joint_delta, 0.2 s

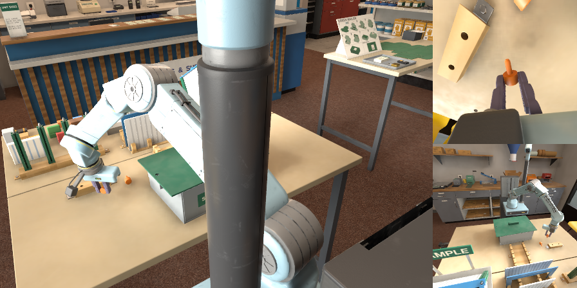R joints -12 55 18 80 -47 55 71, 650 209 49, 12 -11 -99, -65 -76 1, 20. Torso joints 512. Base. Camera -238 309 661, 74 -45 -50, -53 -85 -3

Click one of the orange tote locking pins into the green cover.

R543461533490547569438480
